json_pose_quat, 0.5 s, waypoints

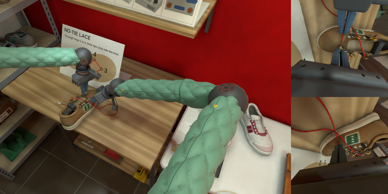R 723 148 66, -2 74 -67, -92 25 30, 3. L 751 206 88, -24 10 -97, -89 38 26, 5. Base. Camera 151 -287 928, 60 16 -79, 24 -97 -1
{"right": {"position": [0.723, 0.148, 0.066], "rotation": [0.216, -0.506, 0.762, 0.343], "gripper": 0.003}, "left": {"position": [0.751, 0.206, 0.088], "rotation": [0.074, 0.546, -0.828, -0.107], "gripper": 0.005}, "base": [0.000, 0.000, 0.000]}

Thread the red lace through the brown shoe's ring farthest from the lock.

{"right": {"position": [0.722, 0.147, 0.065], "gripper": 0.024}, "left": {"gripper": 0.006}}
